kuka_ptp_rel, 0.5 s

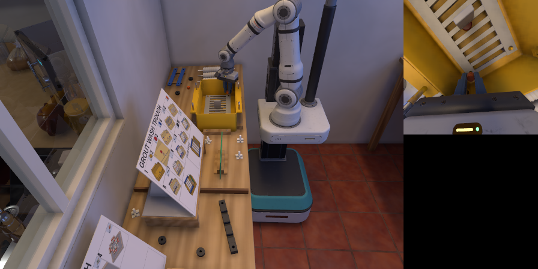R joints 115 3 134 0 43 94, -83 -302 77, 0 1 -100, -49 -87 -1, 17. Torso joints 360. Base. Camera 1245 -277 964, -73 -11 -67, -8 99 -8

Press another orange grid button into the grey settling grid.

PTP_REL {A1 0.25, A2 1.73, A3 1.26, A4 -0.04, A5 -3.48, A6 -0.70}
GRIP(0.0)
